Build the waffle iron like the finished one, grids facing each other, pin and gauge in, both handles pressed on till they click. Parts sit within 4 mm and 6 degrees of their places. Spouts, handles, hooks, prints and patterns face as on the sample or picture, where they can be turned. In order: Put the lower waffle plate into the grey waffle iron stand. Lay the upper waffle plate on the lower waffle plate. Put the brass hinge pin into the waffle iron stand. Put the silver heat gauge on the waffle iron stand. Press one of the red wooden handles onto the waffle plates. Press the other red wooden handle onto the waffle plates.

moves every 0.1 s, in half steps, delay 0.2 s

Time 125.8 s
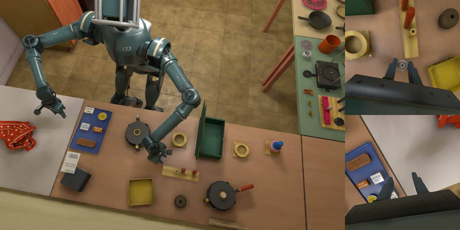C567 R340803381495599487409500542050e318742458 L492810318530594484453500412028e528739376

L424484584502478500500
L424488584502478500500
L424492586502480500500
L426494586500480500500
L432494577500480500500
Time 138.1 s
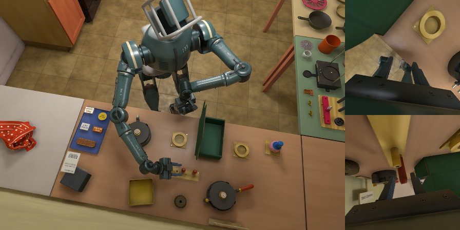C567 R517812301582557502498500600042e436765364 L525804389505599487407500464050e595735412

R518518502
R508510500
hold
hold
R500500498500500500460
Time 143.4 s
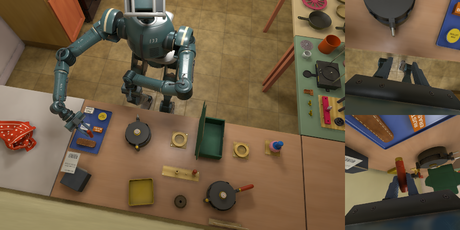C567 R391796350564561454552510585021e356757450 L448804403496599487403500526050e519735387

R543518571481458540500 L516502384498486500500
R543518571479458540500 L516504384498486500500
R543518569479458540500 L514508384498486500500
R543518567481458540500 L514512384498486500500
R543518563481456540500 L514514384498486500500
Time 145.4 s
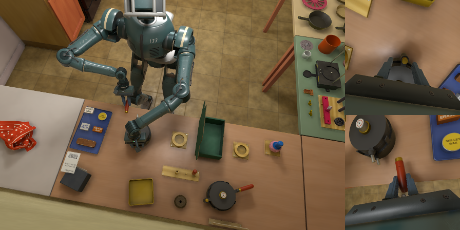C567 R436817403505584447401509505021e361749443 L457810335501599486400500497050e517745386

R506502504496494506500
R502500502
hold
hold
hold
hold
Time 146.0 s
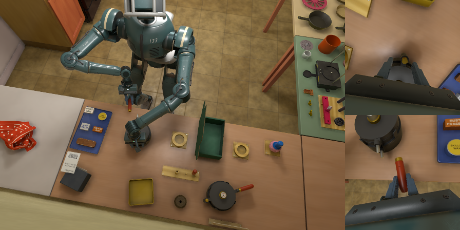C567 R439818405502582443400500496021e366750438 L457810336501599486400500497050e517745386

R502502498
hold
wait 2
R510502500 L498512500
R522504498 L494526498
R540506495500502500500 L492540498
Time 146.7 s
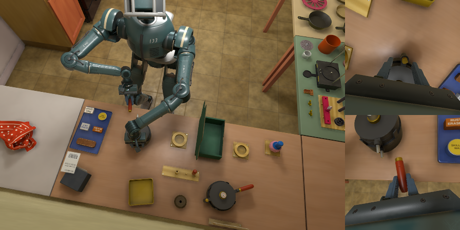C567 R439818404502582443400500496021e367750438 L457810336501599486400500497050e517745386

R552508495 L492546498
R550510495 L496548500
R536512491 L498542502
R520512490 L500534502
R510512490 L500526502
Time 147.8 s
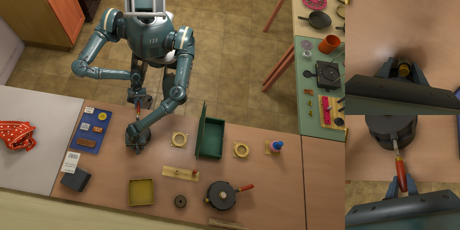C567 R452823402502582443400500497021e380756430 L455826336501599486400500497050e513753388

R500500490
R502500488
R502500488
R500500490
R500498488
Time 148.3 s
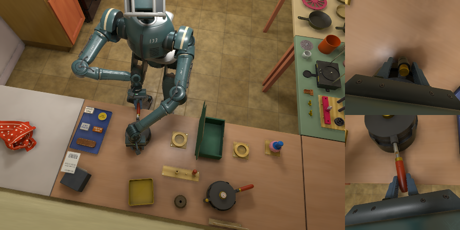C567 R452823399501583444400500498021e380756430 L455826336501599486400500497050e513753388

R500500488
hold
R500500498
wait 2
R500500490
R500500480
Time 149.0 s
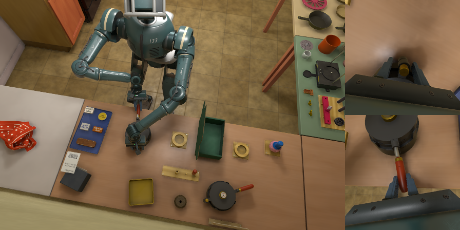C567 R452823397501582443400500498021e380755429 L455826336501599486400500497050e513753388

R500498476 L498502504
R500498476 L498502506
R500498476 L500500506
R500500476 L500500510
R500498476
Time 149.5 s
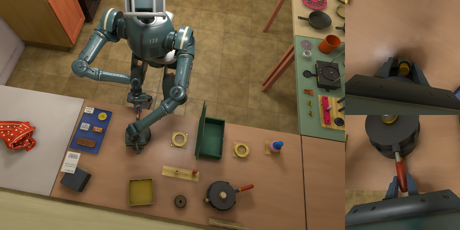C567 R452823393501583444400500498021e381754429 L455826336501599485400500497050e513753388

hold
hold
hold
R498498488 L496502508
R498498496 L496502504
R498498502 L496502502
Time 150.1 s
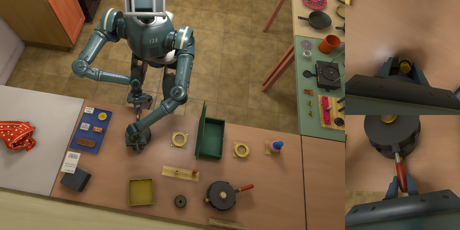C567 R452823392501584445400500498021e381754429 L456826336501599484400500496051e514753387

R498498508 L498502500
hold
L498500500
R500498506
hold
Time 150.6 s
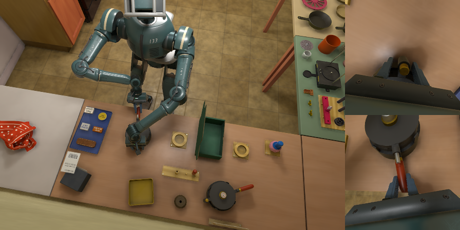C567 R452823393501583444400500498021e381755429 L455826336501599486400500497050e513753388

hold
hold
hold
L500498502
hold
hold
R500500500
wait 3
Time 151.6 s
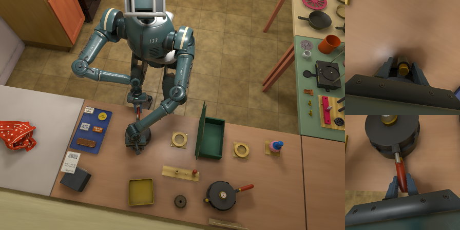C567 R452823393501583444400500498021e381755429 L455826336500599486400500497050e513753388

R500500502500500500521
hold
hold
hold
hold
hold
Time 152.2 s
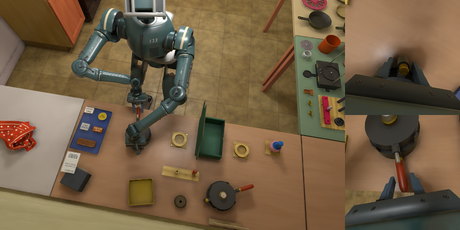C567 R452823393501583444400500498042e381755429 L455826336500599486400500497050e513753388

R500494502 L500494502
R500482506 L500482500
R496466508500502498500 L500464498
R486454506504510496500 L502446496
R474454501512520492500 L504438504
R456466491520536488500 L510440524500502500500
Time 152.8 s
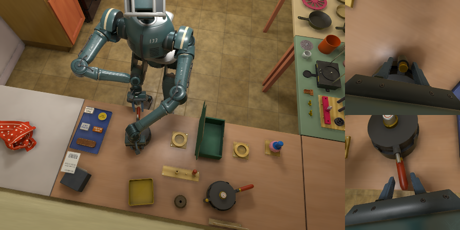C567 R452819394501582443400501498042e380753429 L455822336500599486400500497050e513751387

R444480485526548481500 L517448550500506500500
R438488483530554479500 L526458579502508500500
R438488483530554477500 L532466601502510500500
R440488481530554477500 L532470611502512500500
R442488481530554479500 L530470615502512500500
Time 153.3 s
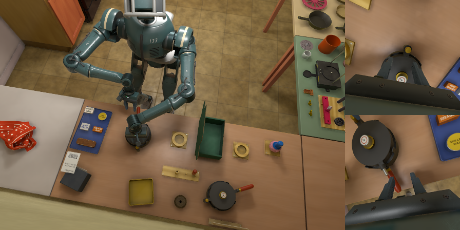C567 R440811392497592461406511534042e371749434 L458808345500599486400500501050e525742386

R444488479530554479500 L522474618502512500500
R448486477530554479500 L510480620502512500500
R451486475530554479500 L492488620502514498500
R455486471528552477500 L474496617502516498500e470484497
R459488469526552477500 L452508609502516500500
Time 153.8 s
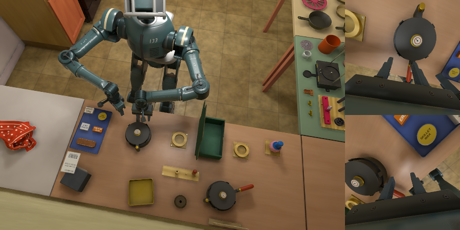C567 R424808387503599488438511578042e364750440 L465800376498599486401499512050e540736388

R465488463520552476500 L438516599500514500500
R469488455503554470500 L436518589500514500500
R473488451491554466500 L443516573502512500500
R477488448487554466500 L461512549502508500500
R481486442485554466500 L477506526
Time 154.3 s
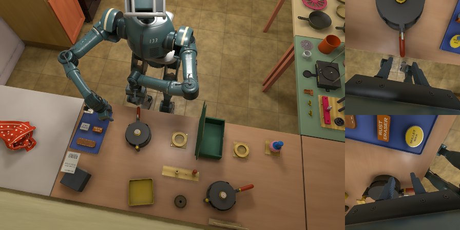C567 R414804378525597499484505599042e362752442 L453801404496599486403500525050e524735387

R483486440485554466500 L492502510500502500500
R485486438485554466500
R487486436487554466500 L500500500
R487486434487554466500
R485488436487554466500
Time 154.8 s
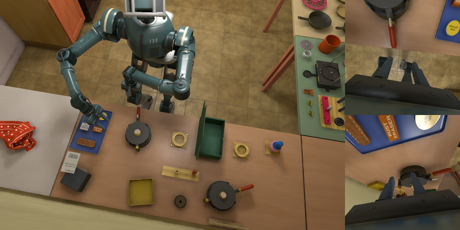C567 R409801362546583469537513592042e357758449 L447803411496599487404500529050e516736387

R483486440485552466500
R485488446487546470500
R487490456490538476500
R493492468494526484500
R496496482496514490500
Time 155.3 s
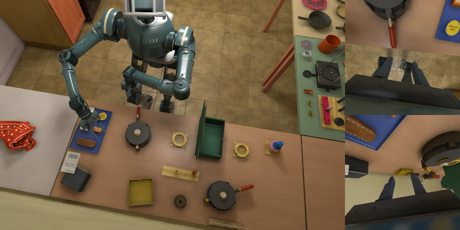C567 R404798346546563438578505562042e357764452 L447803411496599487404500529050e516736387

R498498494498506496500
R498500500
hold
hold
B501500502
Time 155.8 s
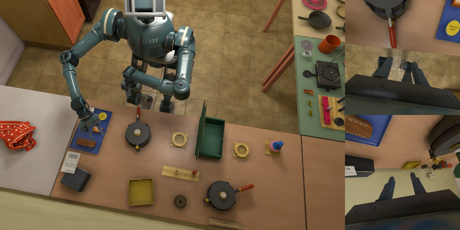C567 R403796342542557430586500551042e357765451 L447803411496599487404500529050e516736387

B502501510
B505504523
B509506537
B512508549
B514509559
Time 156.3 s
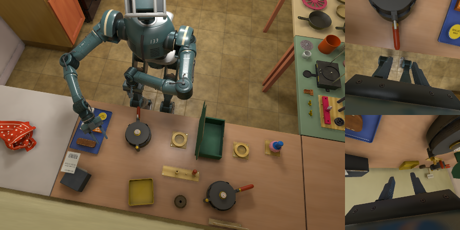C567 R410796337546557431583500555042e359765447 L451803408497599486403500525050e520736387

B516511566
B517512572
B518512576
B518512576
B517512573
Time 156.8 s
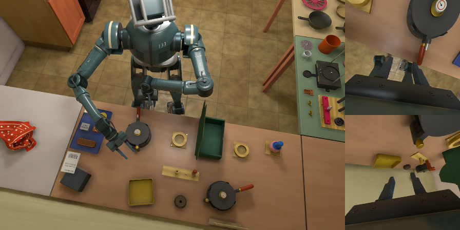C567 R453797317560557444568500574042e375765413 L475803395500599486400500501050e545736391

B516511569
R500500500 B514510562
B512508552
B510506540
B507504528
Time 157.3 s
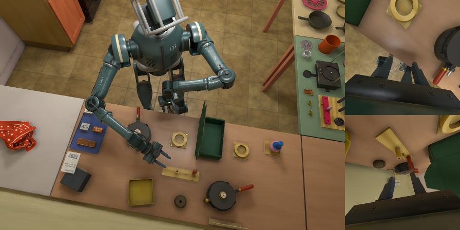C567 R502797307573557462547500588042e403765380 L503803389503599486403500476050e573736403

B503502515
hold
hold
hold
hold
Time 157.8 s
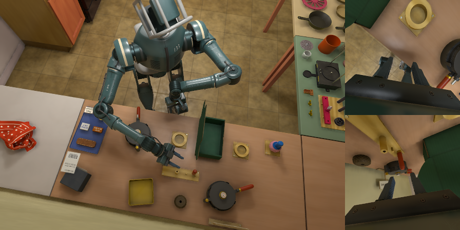C567 R516796307575557467541500591042e415765370 L511803389504599487405500469050e582736409

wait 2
R508506498
R520512496
R534522489
R542528481
R534526479
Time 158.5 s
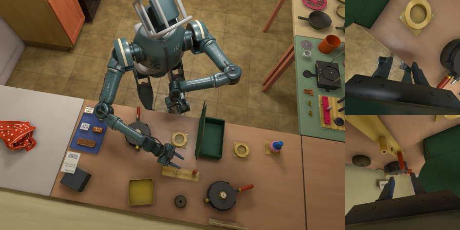C567 R517798307575557467541500591042e417766370 L511803389504599487405500469050e582736409

R520516484
R508506492
R504502498
hold
hold
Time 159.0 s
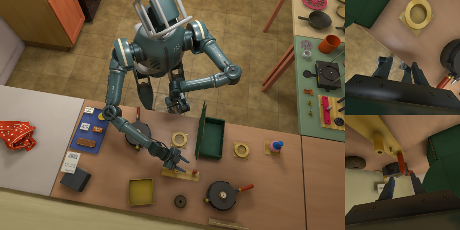C567 R524803303575557467540500591042e426768369 L511803389504599487405500469050e582736409

hold
hold
R498498500
hold
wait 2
R506508496
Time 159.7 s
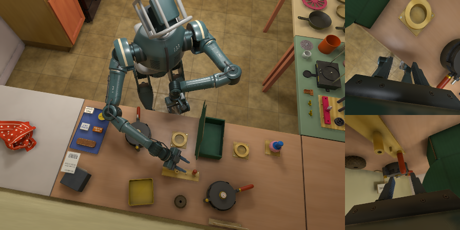C567 R524803303575557467541500591042e426768369 L511803389504599487405500469050e582736409

R516516494
R528528489
R534534487500502502500
R532534487
R528528487
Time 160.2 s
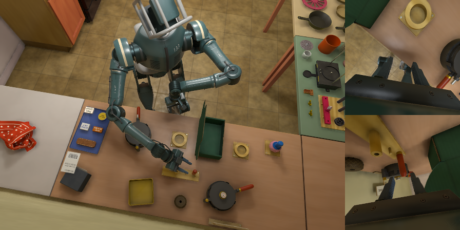C567 R528807301575557467540500591042e430770369 L511803389504599487405500469050e582736409

R524526488
R524526490
R522522490
R516518492
R508510496
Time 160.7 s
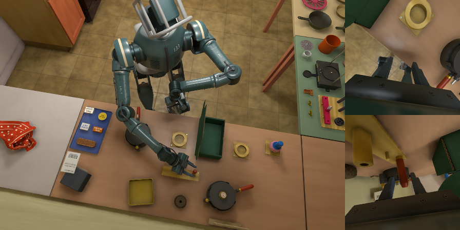C567 R536815298574558467541500591042e443772370 L511803389504599487405500469050e582736409

hold
hold
R500500500500500500460
R500500500500500500460
R500500500500500500464
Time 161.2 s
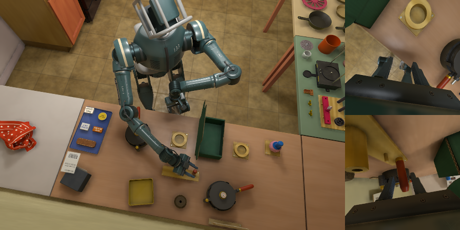C567 R537816297574558466541500591041e447773371 L511803389504599487405500469050e582736409

hold
hold
hold
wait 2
R498488500
R496474502
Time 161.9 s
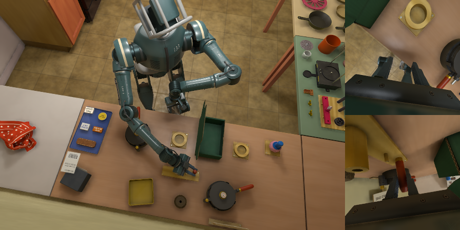C567 R537817297574558466541500591021e447773371 L511803389504599487405500469050e582736409

R492454504
R488436506
R490424504
R496428502
R500446502
